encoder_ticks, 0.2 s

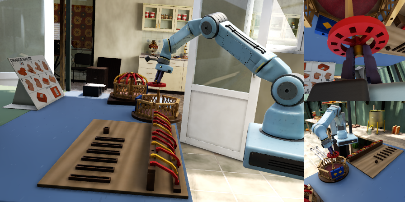R joints 16 52 -22 66 17 80 56, 672 -238 204, 19 28 -94, -82 58 0, 14. Torso joints 573. Base. Camera 188 1093 393, 35 -91 -21, -93 -37 7
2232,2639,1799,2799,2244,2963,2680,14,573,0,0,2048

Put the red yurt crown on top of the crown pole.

2255,2652,1803,2792,2246,2962,2658,0,573,0,0,2048
